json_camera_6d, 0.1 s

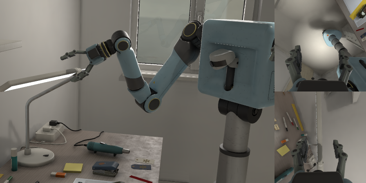R -264 -84 1377, -89 45 6, -45 -89 5, 77. L 423 -73 975, -5 97 23, -63 -21 75, 104. Camera 703, 5 -97 -23
{"right": {"position": [-0.264, -0.084, 1.377], "rotation": [-0.077, -0.016, -0.997, -0.451, -0.891, 0.049], "gripper": 0.077}, "left": {"position": [0.423, -0.073, 0.975], "rotation": [-0.776, 0.102, -0.622, -0.629, -0.208, 0.749], "gripper": 0.104}}

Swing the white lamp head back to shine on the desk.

{"right": {"position": [-0.228, -0.102, 1.353], "rotation": [-0.074, 0.001, -0.997, -0.433, -0.901, 0.031], "gripper": 0.104}, "left": {"position": [0.423, -0.073, 0.975], "rotation": [-0.776, 0.101, -0.623, -0.628, -0.210, 0.749], "gripper": 0.104}}
